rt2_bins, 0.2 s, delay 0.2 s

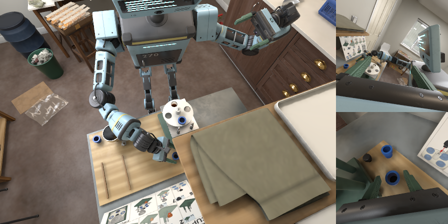R 667 -5 55, 25 66 -71, 94 -35 0, 62. L 340 325 474, 31 -95 -7, -90 -31 31, 110. Base. Camera 849 -69 900, -46 7 -89, 17 99 0

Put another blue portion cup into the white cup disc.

0 128 128 128 128 128 128 112 128 128 128 128 128 128 0 128 128 128
